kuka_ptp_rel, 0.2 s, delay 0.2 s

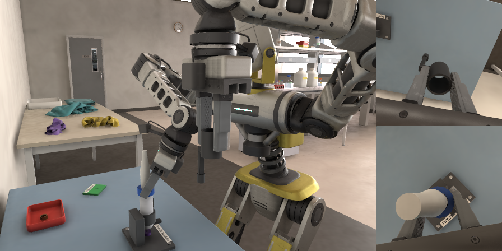R joints 116 2 -116 99 -90 82 132, 443 -23 908, 39 -32 -87, -63 -78 0, 42. L joints 136 37 -123 75 -56 98 -159, 484 262 1105, 0 0 -100, 15 99 0, 32. Torso joints 334. Base. Camera 755 552 1208, -60 -77 -20, -79 61 0

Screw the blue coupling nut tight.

R: PTP_REL {A1 -2.52, A2 -2.69, A3 -0.48, A4 -9.88, A5 6.34, A6 5.17, A7 9.49}
R: GRIP(28.8)
L: PTP_REL {A1 0.05, A2 0.08, A3 0.00, A4 0.08, A5 -0.01, A6 -0.01, A7 0.01}
L: GRIP(18.6)
